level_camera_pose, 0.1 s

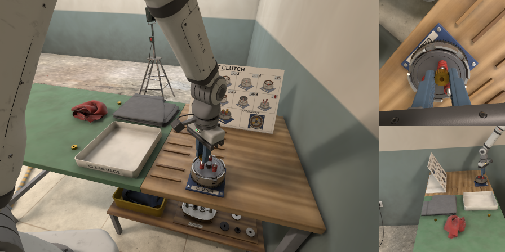R 52 392 407, 1 100 0, -59 0 81, 19. Base. Camera 1333, 2 57 82, 100 -3 0
R513598352501600500441500581019 B500500500

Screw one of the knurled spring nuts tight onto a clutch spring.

R514600352501600500441500581000
